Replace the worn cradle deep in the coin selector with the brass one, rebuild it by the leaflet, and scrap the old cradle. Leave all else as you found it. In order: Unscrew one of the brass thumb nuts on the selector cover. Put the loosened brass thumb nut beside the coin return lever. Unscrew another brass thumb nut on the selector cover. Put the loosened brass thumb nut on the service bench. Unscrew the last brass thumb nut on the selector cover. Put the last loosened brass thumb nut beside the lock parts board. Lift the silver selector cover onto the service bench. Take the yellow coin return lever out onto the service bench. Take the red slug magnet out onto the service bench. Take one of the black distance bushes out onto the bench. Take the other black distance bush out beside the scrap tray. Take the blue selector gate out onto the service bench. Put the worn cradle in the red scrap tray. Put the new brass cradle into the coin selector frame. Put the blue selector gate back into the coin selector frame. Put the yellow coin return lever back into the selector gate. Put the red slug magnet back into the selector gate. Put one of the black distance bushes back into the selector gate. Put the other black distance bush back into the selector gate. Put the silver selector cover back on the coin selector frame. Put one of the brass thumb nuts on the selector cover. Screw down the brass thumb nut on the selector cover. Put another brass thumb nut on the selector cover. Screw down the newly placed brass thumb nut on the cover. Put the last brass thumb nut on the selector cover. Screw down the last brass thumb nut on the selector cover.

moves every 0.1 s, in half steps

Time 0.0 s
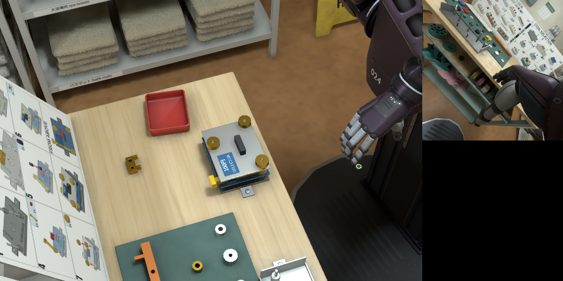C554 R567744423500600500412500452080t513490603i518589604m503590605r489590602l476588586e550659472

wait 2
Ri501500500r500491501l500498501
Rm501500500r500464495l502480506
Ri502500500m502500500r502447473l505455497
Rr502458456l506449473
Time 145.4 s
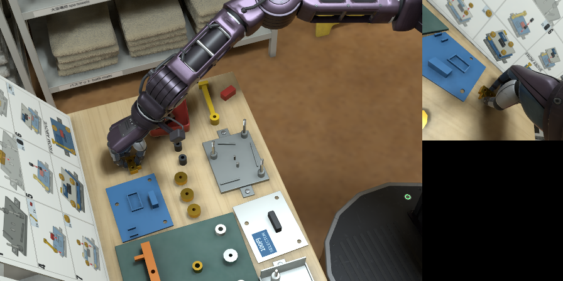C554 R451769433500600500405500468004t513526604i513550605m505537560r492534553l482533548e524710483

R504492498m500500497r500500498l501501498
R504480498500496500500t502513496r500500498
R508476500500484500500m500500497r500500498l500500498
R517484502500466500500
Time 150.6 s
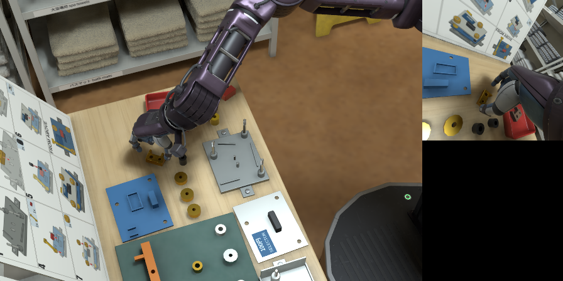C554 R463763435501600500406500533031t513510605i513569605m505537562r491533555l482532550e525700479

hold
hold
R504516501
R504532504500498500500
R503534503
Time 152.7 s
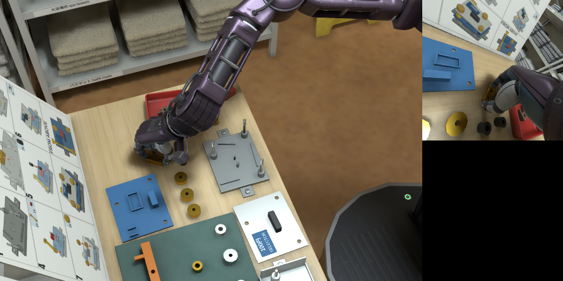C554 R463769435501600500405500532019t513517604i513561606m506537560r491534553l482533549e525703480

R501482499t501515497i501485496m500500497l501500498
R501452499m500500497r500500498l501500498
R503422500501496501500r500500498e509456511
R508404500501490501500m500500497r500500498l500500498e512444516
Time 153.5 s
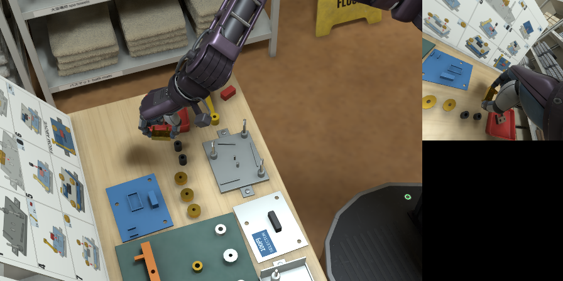C554 R468748435500600501400500506019t513517604i512560605m506537554r492533549l482533545e528691490

R544496496499434499500e512498565
R545498495499434499500
R545498495500434500500
R545498495500434500500
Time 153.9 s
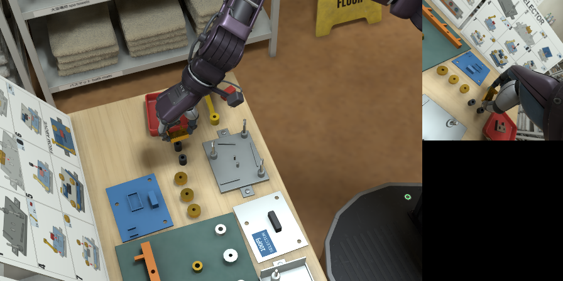C554 R478747434500600501410500456019t513517604i512560605m506537553r492534548l482533544e530691502

R544500496500434500500
R544498496499434499500
R544498496499434499500e506518532
R544500496500434500500
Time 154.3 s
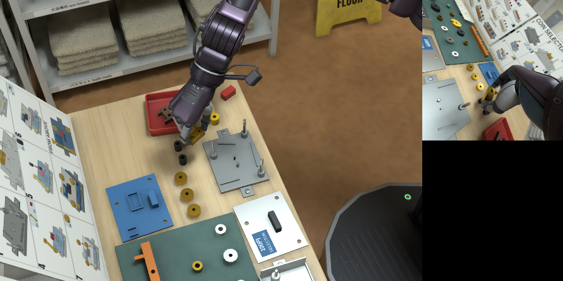C554 R486747434500600500439500421019t513517604i512560605m506537553r492534548l482533544e532695510

R542500495500434500500
R542500495501436499500
R544498496501434499500
R544498496500434500500
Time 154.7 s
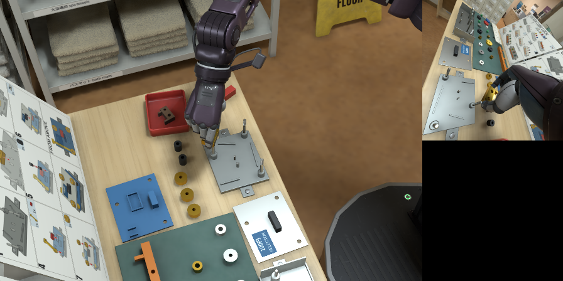C554 R494747433499600500479500402019t513517604i512560605m506537553r492534548l482533544e531700512

R544500496500434500500
R545500495500434500500e491518486
R539510495500440500500e491516483
R531528496501454499500e491520483
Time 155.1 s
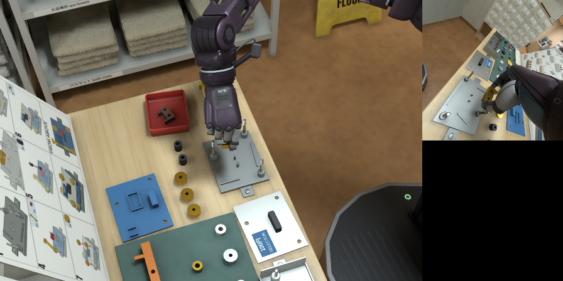C554 R502749432499600500521500402019t513517604i512560605m506537553r492534548l482533544e530704511

R521548498501470499500e494528492
R510560498t500515497i503486497m500501499r500501499l500501499e496530496
R504556498500496500500e499530501
R503542500e500520503
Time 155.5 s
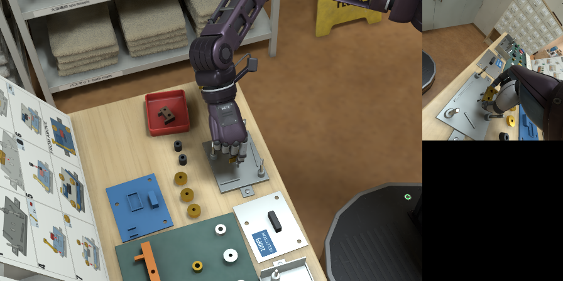C554 R504760432500600500530500405019t512517604i513560605m506538553r492535548l482534543e529710509

R503524500
hold
hold
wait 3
R504500498500502500500
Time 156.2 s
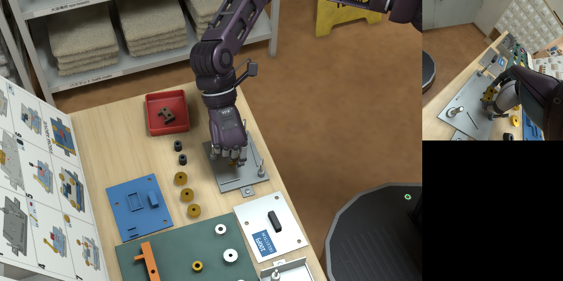C554 R504762432500600500530500405019t511517604i514560605m506538553r492535547l482534543e529711509

R506502497500504500500t503515497r500501499l500501500
R506504497500504500500
R506506497500504500500
R504508498
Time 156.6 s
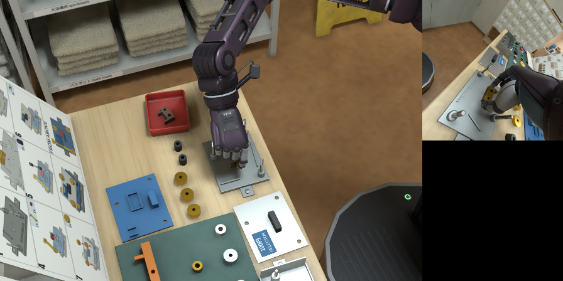C554 R504763432500600500528500404019t513517604i514560605m506538553r492536547l482535543e529712510

R503508500
R503510500
R503510500
R501510499
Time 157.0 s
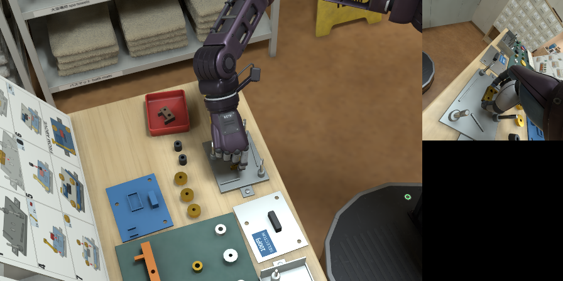C554 R504765432500600500527500404019t513517604i514560605m506538553r492536547l482535543e529713510

R501508499
R503506497
hold
R503500500
hold
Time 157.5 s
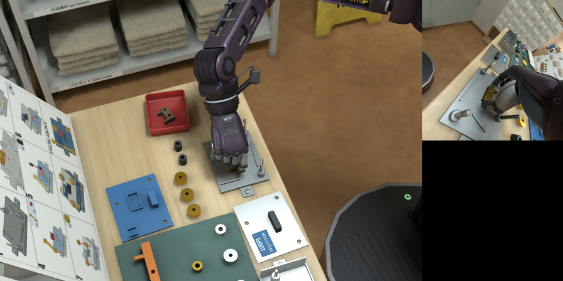C554 R504767432500600500527500404019t513517604i514560605m506538553r492536547l482535543e529714509

hold
Rt501511498i500489498
Rt500504499i500496499
Rt500499500i500501500
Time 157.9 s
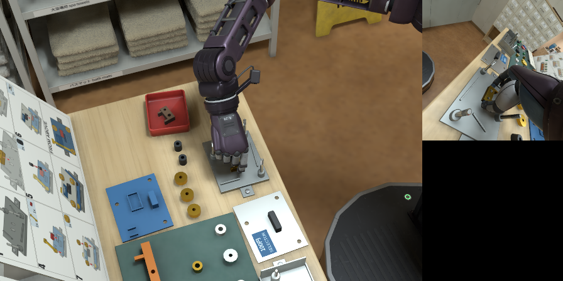C554 R504767432500600500527500404020t513517604i513561606m506538553r492536547l482535543e529714510

Rt500497500i501503500
Rt500495500i501505500
Rt500493500i500507500m500499504r500500503l500500501
Rt500495500m500498506r500499503l501498505
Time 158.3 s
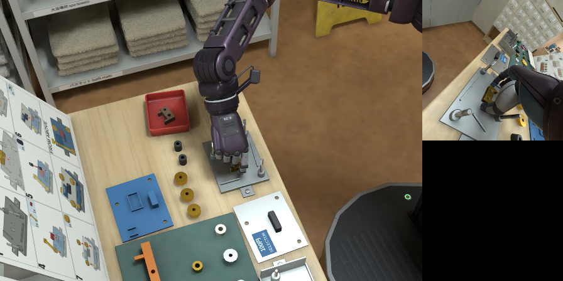C554 R504767432500600500527500404028t513512604i514566606m506538553r492536547l482535543e529714510

Ri499503500m500498506r500498506
R501494499m500500505r500499503l500499502
R501472499m500501504l500500501
R503444497r500500502l500500501
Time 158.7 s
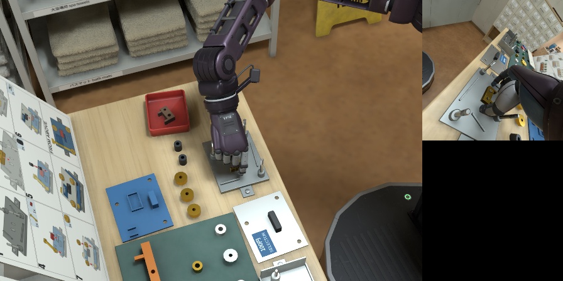C554 R504765432500600500527500404031t513509604i513569606m506536561r492534552l482533547e529713510

R504426498e504460504
R503426500t500501500l500500501
R503444500r500500502l500500501
R501464499l500500501
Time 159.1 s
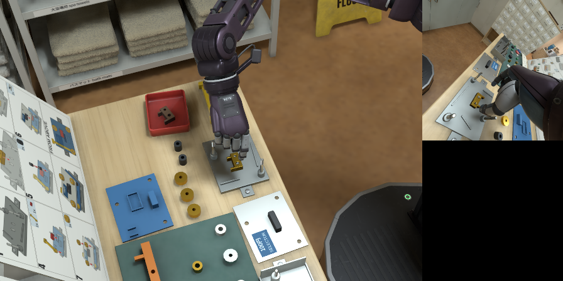C554 R504751432500600500527500404031t513509604i513569606m506537562r492534554l482533549e529706510

hold
R501494499
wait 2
Rt500499500i500501500m500500501
Rt500495501i501506501m499500510
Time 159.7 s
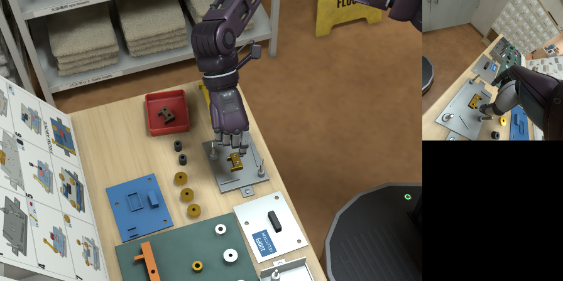C554 R504750432500600500527500404032t513509605i513570606m506537563r492534555l482533550e529705510

Rt500488500i504513500m498508527
Rt500484499i505516499m499532539
Rt500485498i506513498m500550531
Rm502542515
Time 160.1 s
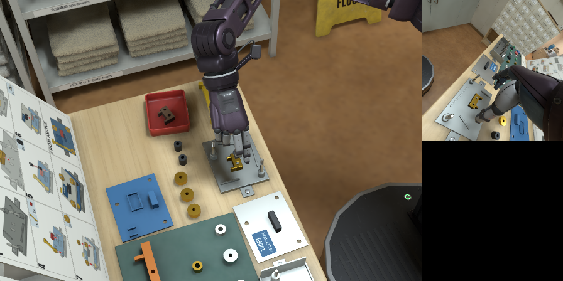C554 R504750432500600500527500404077t513492604i519588605m504575606r492534555l482533550e529705510

Rm502524502
hold
Rm500503499
R494494495500508500500t500516502i500488501m500489500
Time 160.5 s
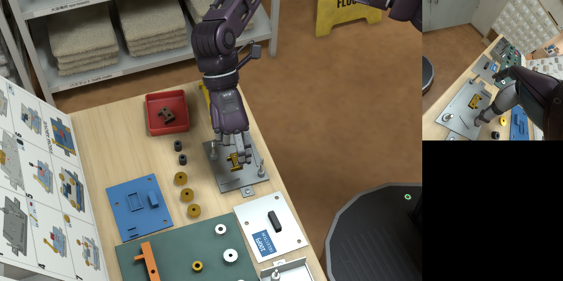C554 R504750432500600500527500404080t513490603i520588605m506589605r492534555l482533550e529705510

R480486487500524500500t500512501
R464484478501542501500t500514500i500488500m500488500
R450490471500556503500t500509500i500490500m500489500
R443496467499562501500t500512500i500489500m500488500
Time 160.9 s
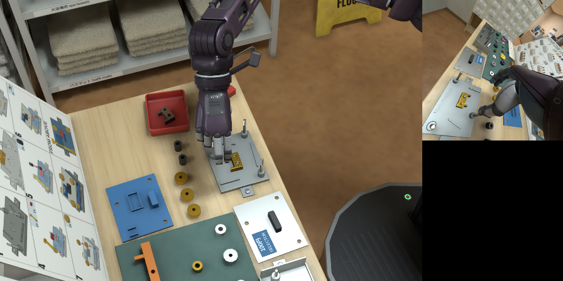C554 R496747428500600500497500400052t513507605i520571606m505572606r492534555l482533550e529703507

R440498468499564501500t500513500i500489500m500488500e497472473
R440498468500564500500t500511500i500489500m500487500
R442498469500566500500t500509500i500494500m500494500
R442500469500566503500t500503500i500494500m500494500
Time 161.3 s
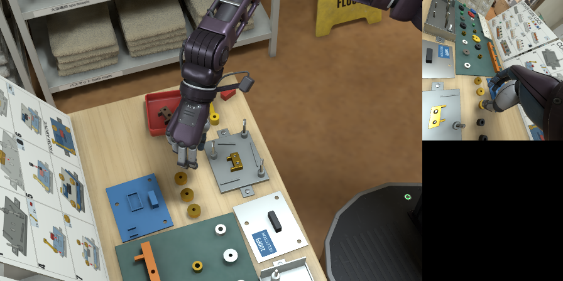C554 R484748422501600500454501411027t513520605i520560606m505559606r492534555l482533550e528698500

R440498468500564503500i500498500m500499500
R442498466500564503500t500504499i500496499m500496499e498472431
R440498465499566501500t500500499i500499500m500499500e500474419
R443506467500564503500t500505499i500497499m500497499
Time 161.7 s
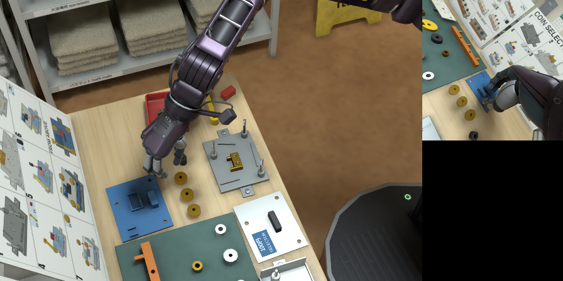C554 R472748415501600500421500439022t513522604i520556605m505556605r492534555l482533550e527693487

R445522469501562501500t501509498i499495499m500495498r500500497l501501498
R455542475501550501500t501512497i499493498m500494497
R474562484501530501500t500497501i500502501m500502501r500500501l500500501
R491562495500512503500r500500502
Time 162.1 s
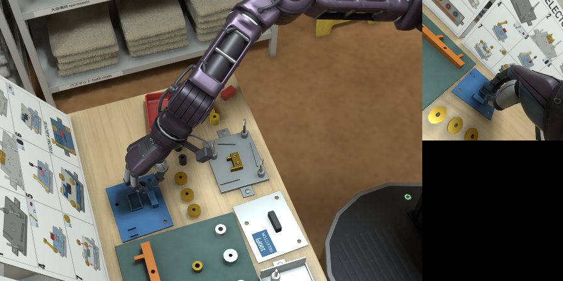C554 R464757411501600500407501464013t513528603i519553605m506554604r492534554l482533549e527697472

R500546500
R503522500
R503508497
hold
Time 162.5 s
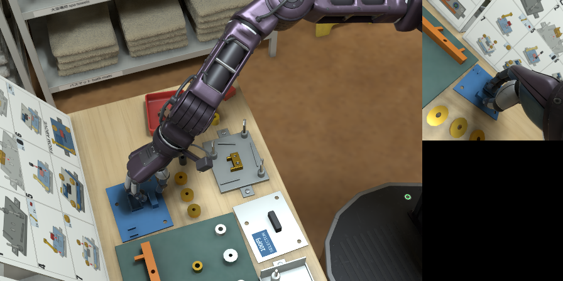C554 R463761411500600500407500464021t513523604i520556606m505556605r492534555l482533550e526700471

hold
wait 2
R503516500
R504532498
R504534498
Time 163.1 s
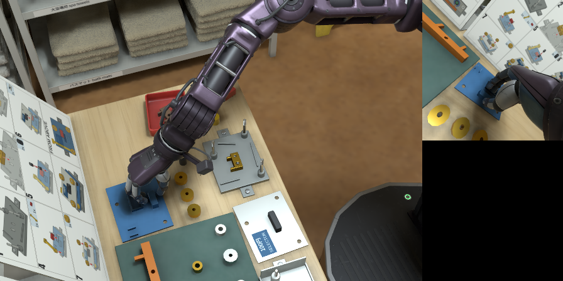C554 R464765411500600500406500465021t513523604i520556606m505556605r492534555l482533550e526702471

R503520500
R503508500
hold
hold
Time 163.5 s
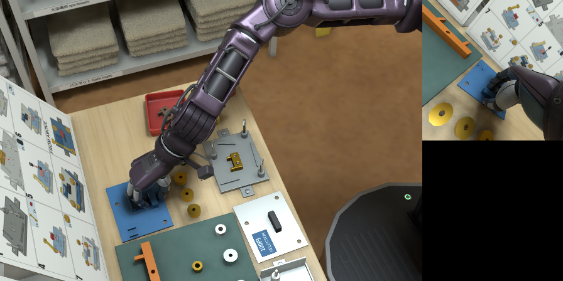C554 R464767411500600500407500465020t513523604i520556606m505556605r492534555l482533550e526704471

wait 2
Rt500505500i500494500m500495500
hold
Rt500505500i500494500m500495500
Rt500504500i500494500m500495500
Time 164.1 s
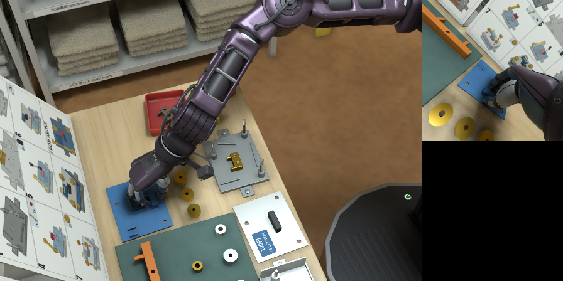C554 R464767411500600500407500464011t513527604i520551606m505551605r492534555l482533550e526704471

Rt500502500i500494500m500495500
Rt500501500i500497499m500498500
Rt500507498i499496498m500498498
Rt501514495i499495497m499496497r500500498l500500498
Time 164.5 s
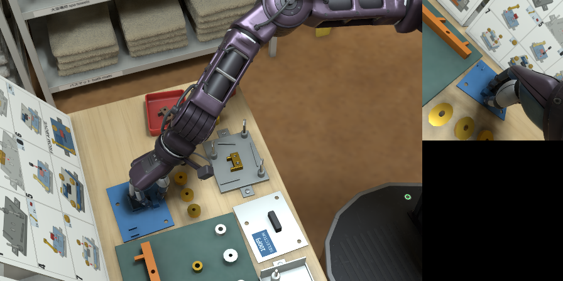C554 R464767411500600500407500464009t513527605i520548606m506549605r492534555l482533550e526704471

Rt502517494i499492497m499494497l501500498
Rr500500497
R501482499i498491497m500493497l501500498
R501452499r499500498
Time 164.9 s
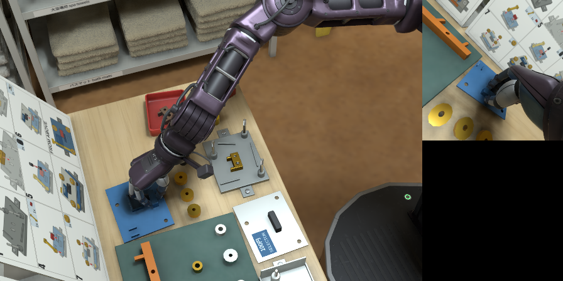C554 R464766411500600500407500464007t513529604i521548606m505549605r492534552l483533547e526703471

R503424500r499500498l500500498
R507406501
R523412510r500500498l500500498
R554432527499502501500e514432553
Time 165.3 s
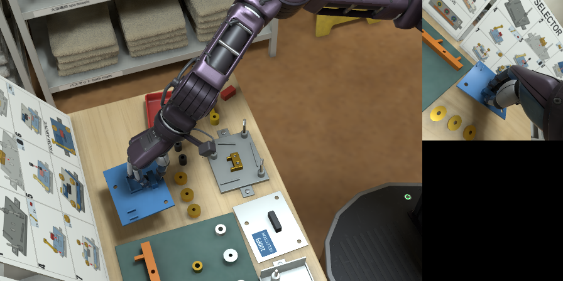C554 R466749413500600500406500465007t513529604i520548606m506549605r492534550l482533545e527695474

R583458543r500501498l500501498
R602480555499504504500e519452593
R609494556499504504500
R610500557r500501499l500501499
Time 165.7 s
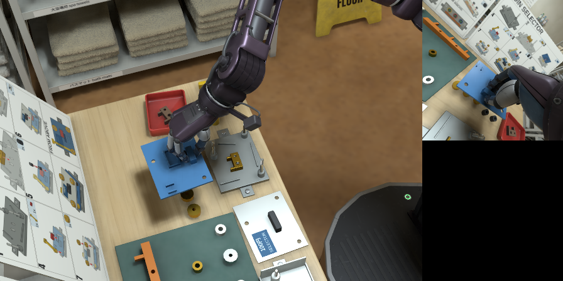C554 R485745423496600499406496467007t513529604i520548606m506549605r492535548l482534544e531685491

R609500556500502503500
R610500557500504503500
R602504552499504501500e523486558
R586512543499502501500
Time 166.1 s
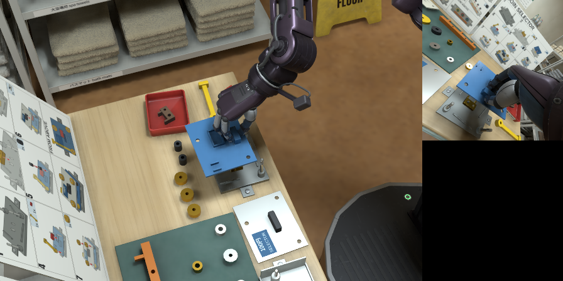C554 R505746434493600498405493469007t513529604i520548606m506549605r492535548l482535543e535681505

R558518528
R529522513
R509518502
hold
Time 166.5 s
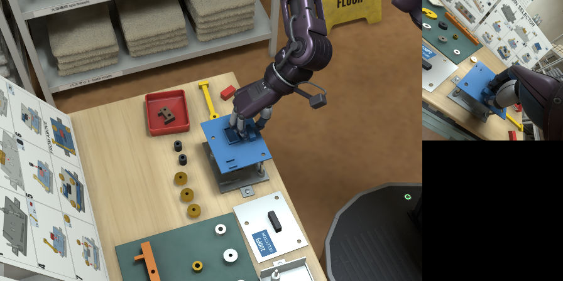C554 R510749437493600498405493469007t513529604i520548606m506549605r492535548l482535543e536683508

hold
R504498498
hold
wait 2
R501502499500502500500
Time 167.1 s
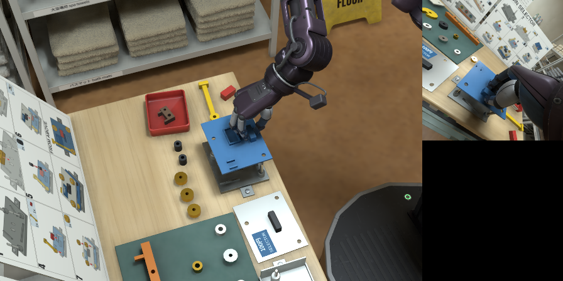C554 R511749436494600498405493469007t513529604i520548606m506549605r492535548l482535543e536683508

R501506499500504500500
R501508499500506500500
R503510497500506500500
R503510497
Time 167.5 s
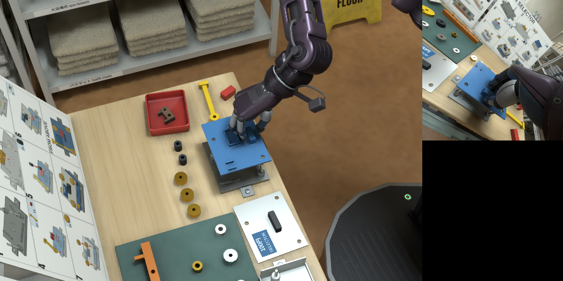C554 R511751436494600498404493472007t513529604i520548606m506549605r492535548l482535543e535683507

R501510499
R503510500
R503510500
R503508500
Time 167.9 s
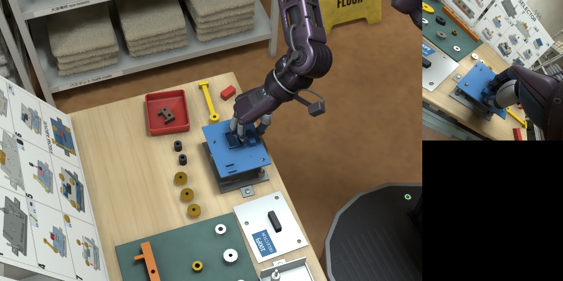C554 R511753436494600498404493473007t513529604i520548606m506549605r492535548l482535543e534685506

R501504499
hold
hold
hold
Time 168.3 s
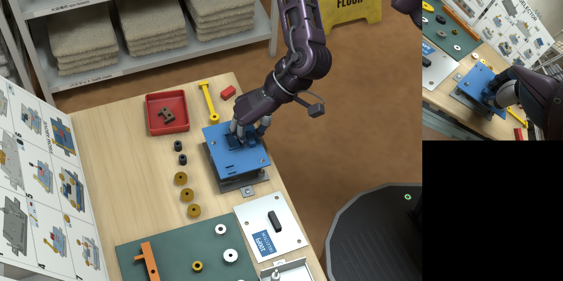C554 R511754436494600498404493473007t513529604i520548606m506549605r492535548l482535543e534685506

R501504499
R501508499
R501510499
R501510499
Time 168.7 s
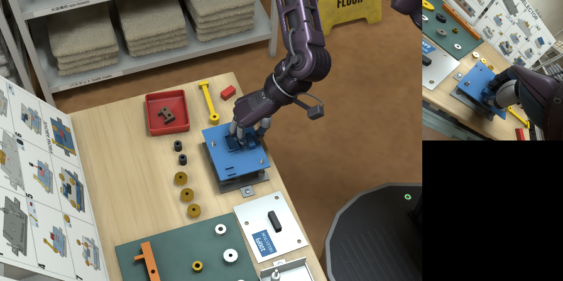C554 R510756436494600498404494473007t513529604i520548606m506549605r492535548l482535543e533686506

R501510499
R503512500e498502496
R503512500
R501510499
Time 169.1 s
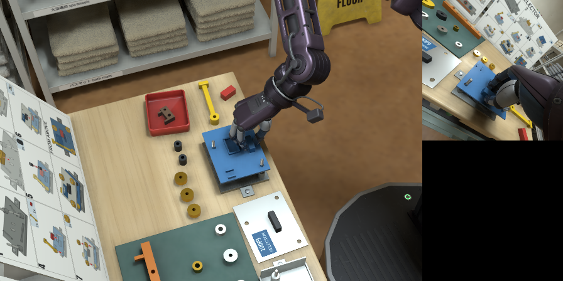C554 R511758436494600498404493473007t513529604i520548606m506549605r492535548l482535543e533687505

R501510499
R501510499
R503510500
R503510500t503515495r500501499
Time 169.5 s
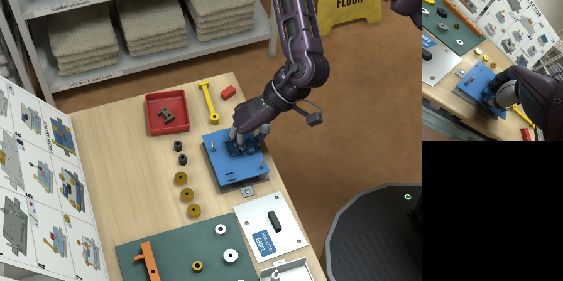C554 R510760436494600498404493473007t513529604i520548606m506549605r492536548l482535543e532688505

R503512500
R501510499
R503506497
hold
hold
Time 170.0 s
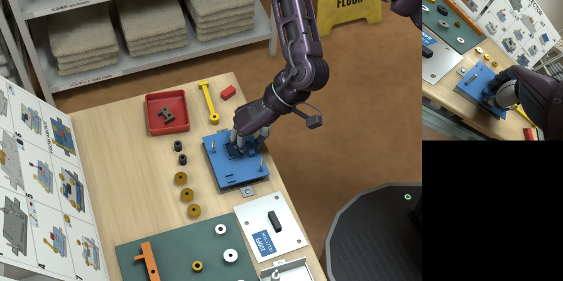C554 R511762436494600498404493473008t513528604i520549606m505549605r492536547l482535543e531690504

hold
Rt501507498i499495498m499496498
Rt500499500i500499500m500499500
Rt500498500i500502500m500502500
Rt500496500i500504500m500504500
Rt500494500i500508500m500507500r500500501l500500501
Rt500493500i500507500m500506500r500500503l501498502
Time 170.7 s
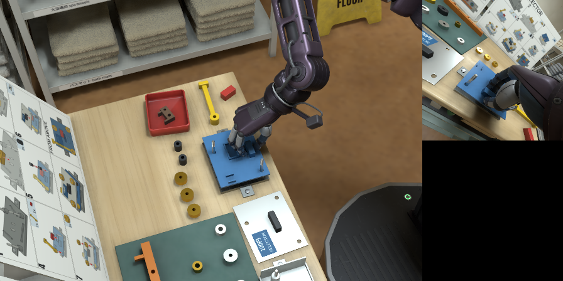C554 R511762436494600498404493473017t513525604i520555606m506555605r492536548l482535543e531690504

Rt500493500i500504499r500499504l501498504
Rm500501499r500498506l500499503
R500488500t500496501
R500466500t500501500r500499503l500500501
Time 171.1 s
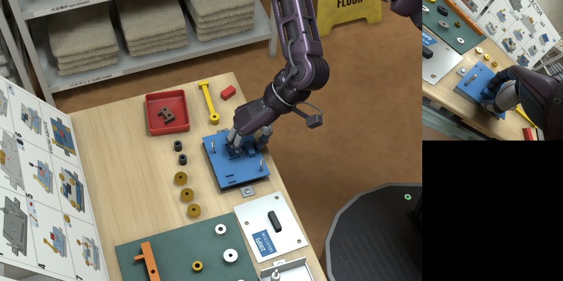C554 R510761436494600498404493473025t513519604i520557605m506557605r492534554l482533547e532689504

R501444499t500503500i500499500r500500502l500500501
R503434500m500500501l500500501e523458510
R488442516t500502500r500500501l500500501
R464460546503502497500l501500501e524502560
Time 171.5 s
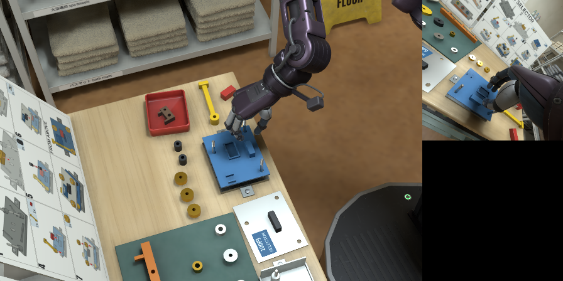C554 R509749438494600498404493473022t513522604i520556605m506557605r492534555l482533548e536683508

R444478574503502494500l501500501e524532584
R436492585501500493500l500500501e524550587
R440510581503498494500l500500501e521554573
R448534569503500494500l500500501
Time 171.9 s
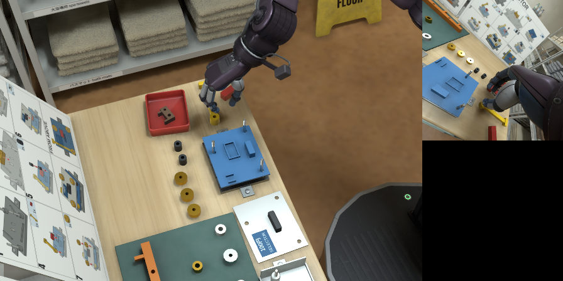C554 R497749455499600500404499473021t513522604i520556605m506557606r492534555l482533549e540691524

R464554548
R480566525501500499500e497548516
R495558509e492542503
R500542500
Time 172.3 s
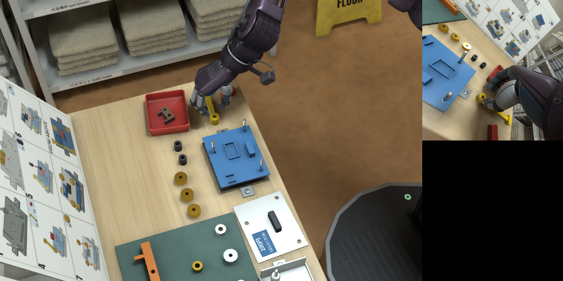C554 R493761460500600500404501473021t513522604i520556605m506557606r492534555l482533550e540700528

R501520499
hold
hold
hold
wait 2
